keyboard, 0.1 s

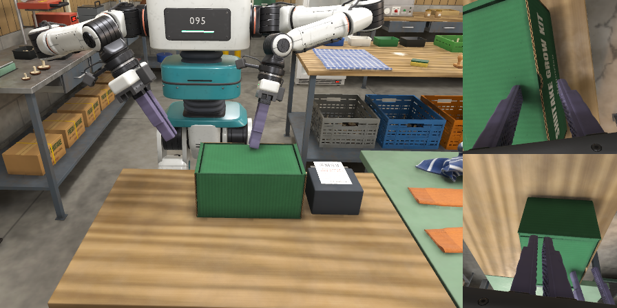R -143 363 788, 51 85 -10, 14 3 99, 8. L 65 437 896, -22 93 -30, 2 31 95, 51. Base. Camera 1387, 0 47 88, 100 -1 0

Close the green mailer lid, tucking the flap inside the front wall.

R> a1 f1 L> r11 x1
